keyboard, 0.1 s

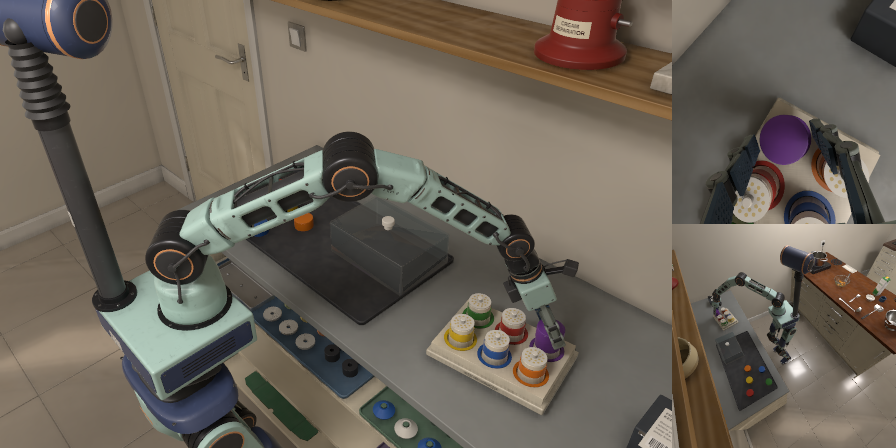R 414 949 900, 41 91 4, 10 0 -100, 69. Base. Camera 1865, -3 59 81, 100 5 0

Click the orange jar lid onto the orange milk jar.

> a1 r12
